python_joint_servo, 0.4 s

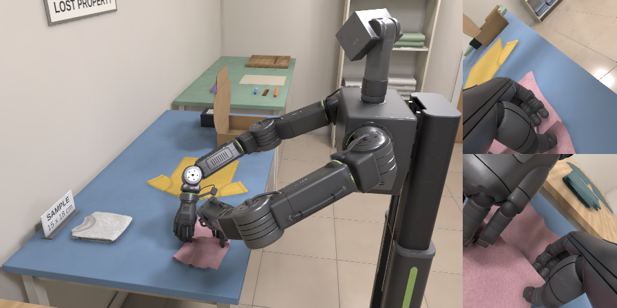R joints 68 2 -93 37 116 -51 -70, 575 54 13, 0 0 -100, 1 100 0, 19, tips 12 21 105, 18 53 105, 4 52 105, -11 52 102, -23 53 92. L joints 70 36 -103 90 103 -37 -51, 462 56 12, 0 0 -100, 1 100 0, 20, tips 13 -20 104, 18 -53 105, 3 -52 105, -10 -52 102, -23 -52 92. Torso joints 754. Base. Camera 247 1091 821, 16 -89 -42, -98 -17 -1
right.servo_j([1.179, 0.030, -1.628, 0.654, 2.026, -0.889, -1.223])
right.gripper.move(0.019)
right.move_thumb(0.012, 0.021, 0.105)
right.move_index(0.018, 0.053, 0.105)
right.move_middle(0.004, 0.052, 0.105)
right.move_ring(-0.011, 0.052, 0.102)
right.move_little(-0.023, 0.053, 0.092)
left.servo_j([1.222, 0.620, -1.802, 1.567, 1.800, -0.641, -0.887])
left.gripper.move(0.020)
left.move_thumb(0.013, -0.020, 0.104)
left.move_index(0.018, -0.053, 0.105)
left.move_middle(0.003, -0.052, 0.105)
left.move_ring(-0.010, -0.052, 0.102)
left.move_little(-0.023, -0.052, 0.092)
torso.move(0.754)
base.move(0.000, 0.000, 0.000)

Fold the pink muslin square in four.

right.servo_j([1.175, 0.025, -1.626, 0.641, 2.028, -0.891, -1.233])
right.gripper.move(0.003)
right.move_thumb(0.012, 0.029, 0.105)
right.move_index(0.018, 0.044, 0.106)
right.move_middle(0.004, 0.044, 0.105)
right.move_ring(-0.011, 0.044, 0.102)
right.move_little(-0.023, 0.045, 0.092)
left.servo_j([1.216, 0.618, -1.800, 1.559, 1.804, -0.640, -0.897])
left.gripper.move(0.006)
left.move_thumb(0.013, -0.028, 0.105)
left.move_index(0.018, -0.047, 0.105)
left.move_middle(0.003, -0.044, 0.105)
left.move_ring(-0.010, -0.043, 0.102)
left.move_little(-0.023, -0.046, 0.092)
